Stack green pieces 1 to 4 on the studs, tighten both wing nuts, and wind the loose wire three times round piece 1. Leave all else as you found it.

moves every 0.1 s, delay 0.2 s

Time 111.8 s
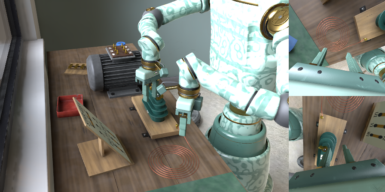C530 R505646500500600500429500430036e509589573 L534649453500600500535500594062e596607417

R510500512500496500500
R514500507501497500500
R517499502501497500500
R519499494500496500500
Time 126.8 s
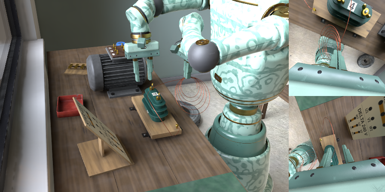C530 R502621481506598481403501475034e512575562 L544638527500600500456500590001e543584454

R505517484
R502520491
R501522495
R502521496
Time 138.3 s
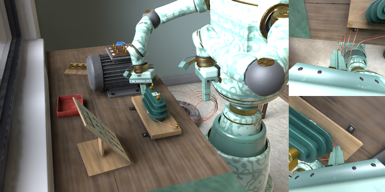C530 R504670538519597483414524544000e510602617 L555636477507599491495509599001e579583415

L505493469504518503500
L503493470504518503500
L498495472503519502500
L492497474503519501500
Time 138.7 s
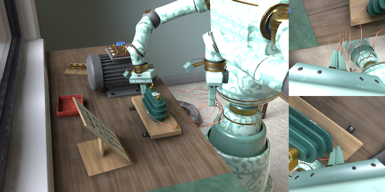C530 R504670538519597483414524544000e510602617 L556634464502600497521503598001e600582408

L484499477502519501500
L477502479500519501500
L473504481499520501500
L472504482500520500500
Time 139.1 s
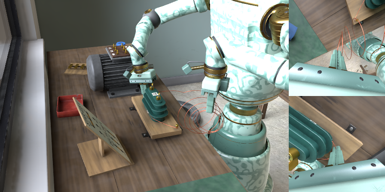C530 R504670538519597483414524544000e510602617 L550634453500600500547500588001e606582407

L472504482500519500500
L471503482499519501500
L473503483499518501500
L476503485500516501500
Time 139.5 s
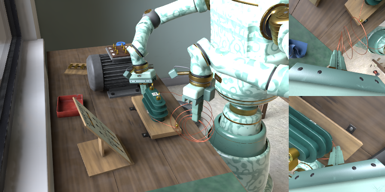C530 R504670538519597483414524544000e510602617 L538636445500600500570500571001e600585408

L482502489500512501500
L489501494499508500500
L495500498499504500500
L499499500
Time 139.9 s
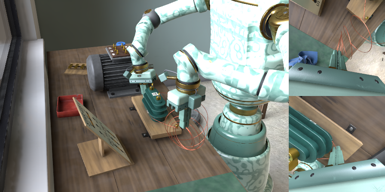C530 R504670538519597483414524544000e510602617 L530637439501600500582499557001e596588410

hold
hold
R499499505501500500513
R498499506
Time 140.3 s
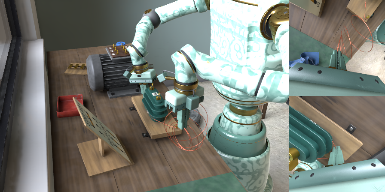C530 R504670538519597483414524544000e510602617 L529637439500600500583500556001e595588410

R498500505
R499499503
R499494503
R498487504500499501500
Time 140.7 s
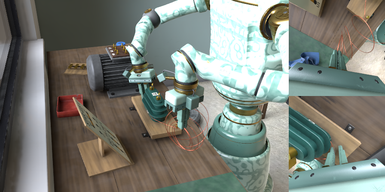C530 R503670539519597484414524545013e510602617 L529637439500600500583500556001e595588410

R496476506499497502500
R494467509499496502516
R494460510499495502500
R497456509499493503500
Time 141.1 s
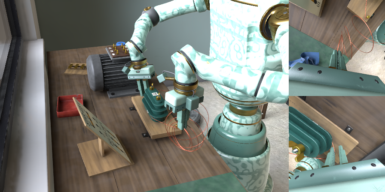C530 R501662539517597483412523542027e509598619 L529638438501600500583499557001e596588410

R502460498498490504500
R504465488497486504500
R507468484496484505500
R509469484496483505500
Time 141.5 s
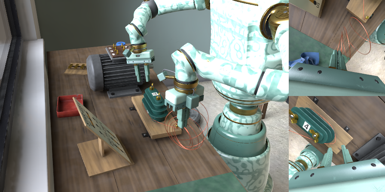C530 R501646540514597482406518529030e507589621 L529637439500600500583500556001e595588410

R511470482496483505500
R512472478496483505504
R517477471496485505500
R521483464497487505500
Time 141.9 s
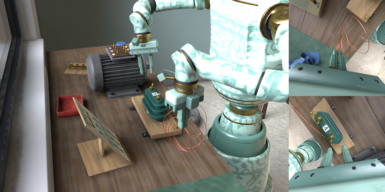C530 R505633532511597479401512503034e505584616 L529637439500600500583500556001e595588410

R524490460497490504500
R525493458498492503500
R526495458498492503500
R525495459498492503500
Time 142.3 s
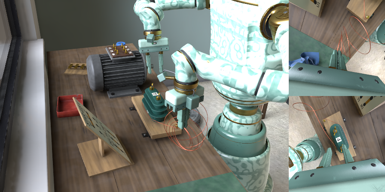C530 R515628515509597477401505486034e503581600 L529637439500600500583500556001e595588410

R524496462498492502500
R521496466498493502500
R515497475498495502500e506503475
R510497485
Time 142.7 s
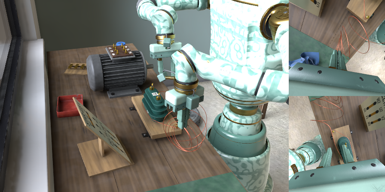C530 R525626498508597476403501475034e505580582 L529637439500600500583500556001e595588410

R505499494499499501500
hold
hold
hold
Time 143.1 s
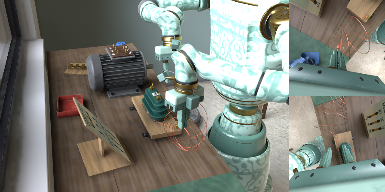C530 R527626494507597475404499472034e506581578 L529637439500600500583500556001e595588410

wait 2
R501504497500500500494
R502510494
R503516491
R503519489
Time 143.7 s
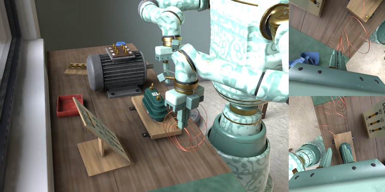C530 R527627493507597475404500472027e506582577 L529637439500600500583500556001e595588410

R504520488
R504520488
R504517490
R503512492
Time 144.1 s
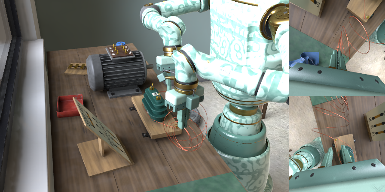C530 R528636489507597475404500472028e509588572 L529637439500600500583500556001e595588410

R501506496
hold
R500500501
R500500501500500500472
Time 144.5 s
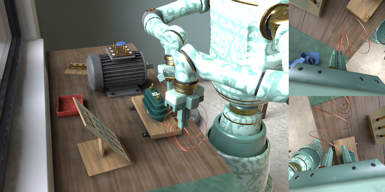C530 R529640486507597475404500472028e510590570 L529637439500600500583500556001e595588410

hold
hold
hold
R501499500
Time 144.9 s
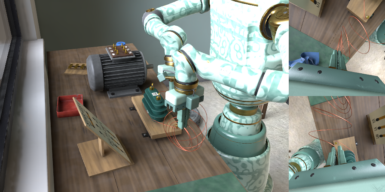C530 R529640486507597475404500472000e510590570 L529637439500600500583500556001e595588410

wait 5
R505502503499500499500 L504498502500498500500
R511504507497500499500 L509496504500496500500
R517507512496500499500 L514494507500495500500
R520510516495500499500 L517493508500493500500
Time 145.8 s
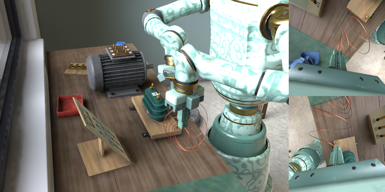C530 R530641486508596474404500472000e510592572 L530637440500600500581500558001e597587409

R520513518495500498500 L518492508500493500500
R518515519495500498500 L517492508500494500500
R516516520496500497500 L516493508500495500500
R515517520497500496500e504522524 L515493508500495500500
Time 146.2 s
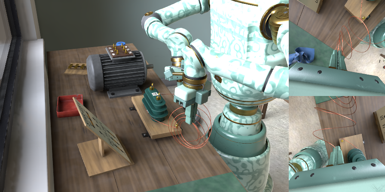C530 R538646493509594467404500472000e509598581 L537634443500600500576500565001e601585408

R512518520498499495500 L514493507500495499500
R510519519499499495500 L513494507500496499500
R509522517500499496500 L511495506500497500500
R508524515500499497500 L510495506500497500500
